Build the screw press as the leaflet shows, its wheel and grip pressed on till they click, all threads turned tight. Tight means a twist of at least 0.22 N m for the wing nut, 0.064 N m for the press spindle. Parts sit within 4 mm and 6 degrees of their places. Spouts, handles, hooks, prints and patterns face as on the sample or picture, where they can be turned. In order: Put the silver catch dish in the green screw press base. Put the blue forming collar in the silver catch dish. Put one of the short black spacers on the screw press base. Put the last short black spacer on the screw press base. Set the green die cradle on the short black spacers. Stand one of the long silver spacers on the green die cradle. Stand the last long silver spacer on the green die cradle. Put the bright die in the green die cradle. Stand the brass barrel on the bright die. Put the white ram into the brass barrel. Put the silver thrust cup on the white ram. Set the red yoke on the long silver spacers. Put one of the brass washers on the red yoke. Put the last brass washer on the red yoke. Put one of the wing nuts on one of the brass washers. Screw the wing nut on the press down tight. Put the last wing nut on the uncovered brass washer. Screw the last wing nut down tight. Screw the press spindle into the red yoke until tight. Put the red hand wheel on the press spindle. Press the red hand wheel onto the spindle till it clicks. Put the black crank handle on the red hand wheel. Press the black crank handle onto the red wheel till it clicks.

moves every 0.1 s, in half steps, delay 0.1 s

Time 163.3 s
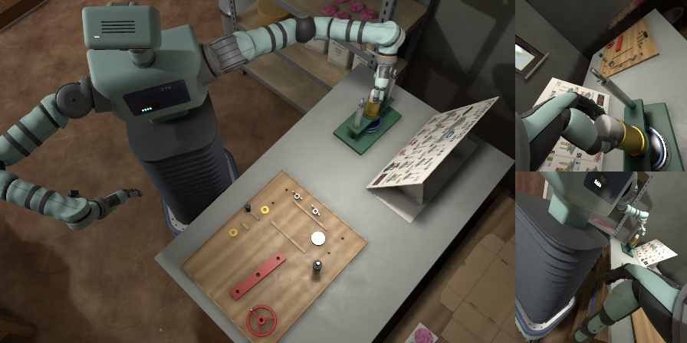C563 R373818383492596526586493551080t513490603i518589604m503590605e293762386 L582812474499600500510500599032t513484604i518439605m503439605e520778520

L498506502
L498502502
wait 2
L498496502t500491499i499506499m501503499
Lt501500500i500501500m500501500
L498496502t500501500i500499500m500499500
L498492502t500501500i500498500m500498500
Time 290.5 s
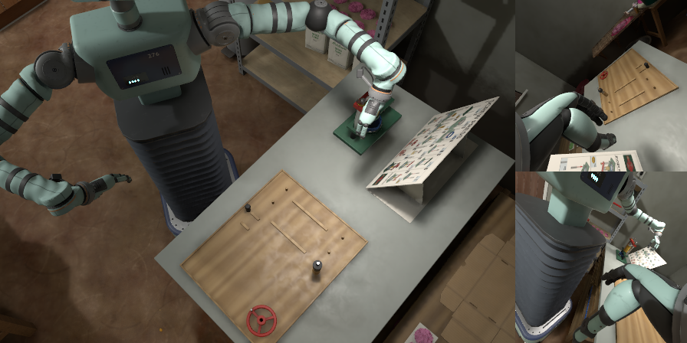C563 R373791383492596526586493551080t513490603i518589604m503590605e294744391 L562788425500600500543500590024t512479604i517442605m504442605e530747502

hold
L498496502
B502497500
B508487500
B515474499
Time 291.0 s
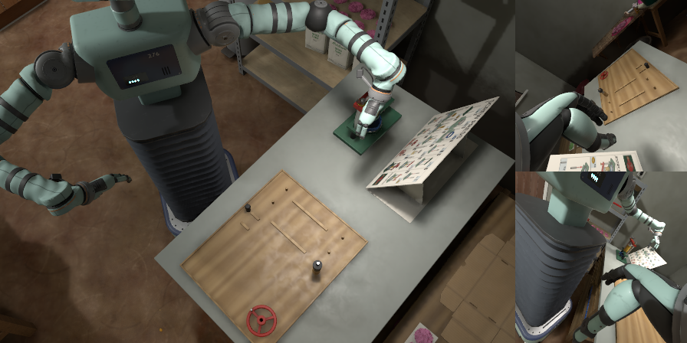C563 R373791382492596525586494551080t513490603i518589604m503590605e294744391 L562789425500600500543500590024t512479604i517442605m504442605e530747501

B522463499
B527455499
B528453498
B526456498
B522463499
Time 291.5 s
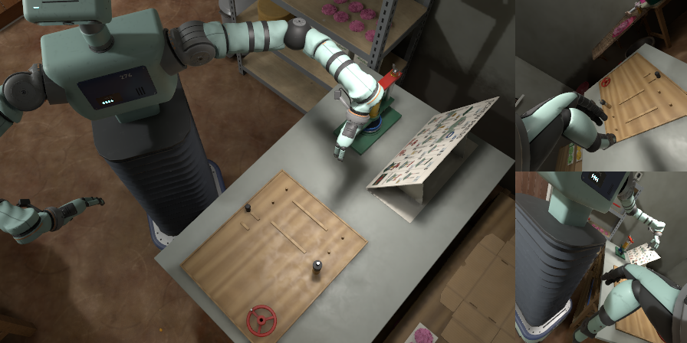C563 R353792362493596526586493551080t513490603i518589604m503590605e277744374 L542788403501600500544499590024t512479604i517442605m504442605e514746484

B515474500
B507488500
hold
hold
L504500502500500500500
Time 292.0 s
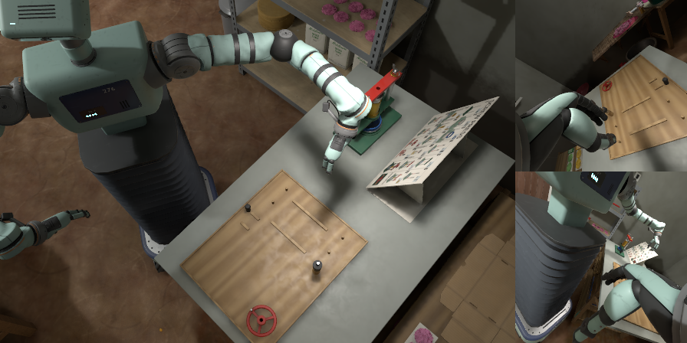C563 R346791356493596526586493551080t513490603i518589604m503590605e268744364 L536788397500600500544500590024t512479604i517442605m504442605e504747474

hold
hold
hold
hold
L499496506
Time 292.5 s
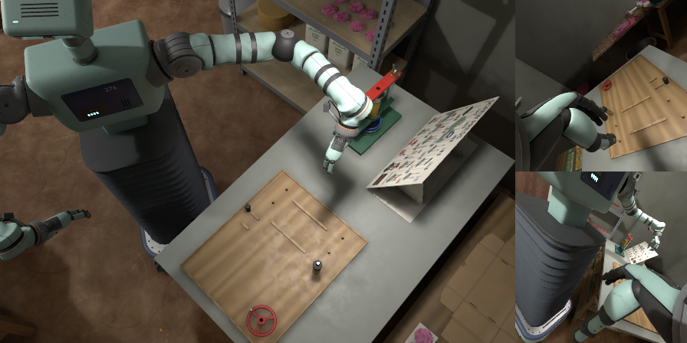C563 R346791355493596526586493551080t513490603i518589604m503590605e268744364 L536788396501600500544499590024t512479604i517442605m504442605e505747473

hold
hold
R498504500 L498504500
R496516500e500522498 L498514498e500522496
R496530500e498540498 L498528500e500538498
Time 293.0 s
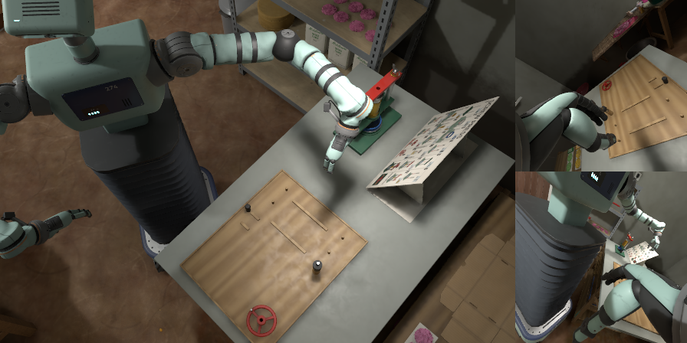C563 R347792355493596526586493551080t513490603i518589604m503590605e268745364 L536790397500600500544500590024t512479604i517442605m504442605e505747473

R498542500e498550496 L498540502e500548500
R500546502500500500500e500550496 L498544502e500550498
R498546504e500550496 L498546502e500548498
R498542502e498546496 L498542502500500500500e500546498
R498540500e499544494 L498538502e500544498
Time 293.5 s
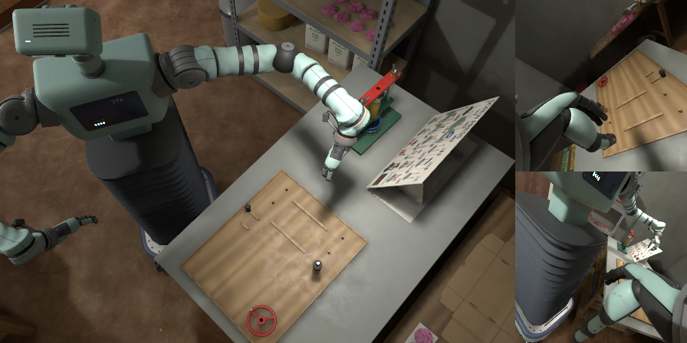C563 R347805355492596526586493551080t513490603i518589604m503590605e268758364 L536803396500600500544500590024t512479604i517442605m504442605e504759473

R498538500e499542494 L498536502e500542498
R498536502e499540494 L498536502e500540498
R498534502e499540494 L498534502e500538498
R498534502e499540494 L498532502e500538498
R498532502e499538492 L498530502e500538498
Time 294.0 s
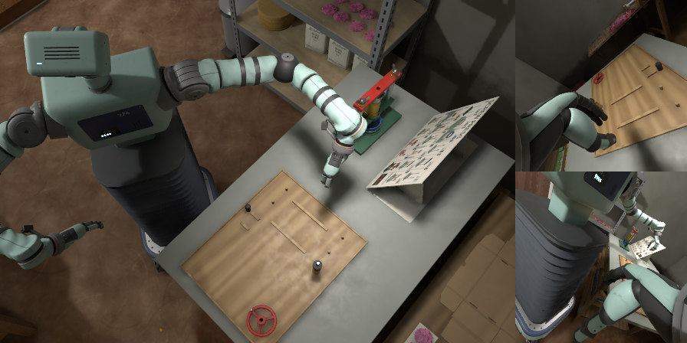C563 R347817355492596526586493551080t513490603i518589604m503590605e267771362 L536815396500600500544499590024t512479604i517442605m504442605e504773473

R498534502e497538492 L498532502e500540498
R498536502e497540492 L498536502e500544498
R500530502e497538492 L498530502e500542498
R498518504e497528494 L498516502e500532498
R498506504e498514496
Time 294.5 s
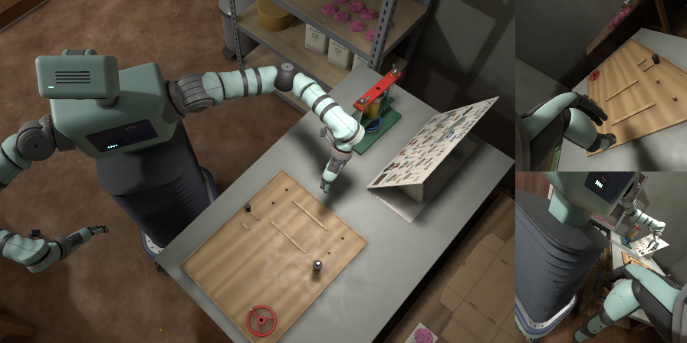C563 R347826355492596526586493551080t513490603i518589604m503590605e266780360 L536823396500600500544499590024t512479604i517442605m504442605e504782473

hold
hold
hold
hold
L497492490t501502500i500498500m500498500
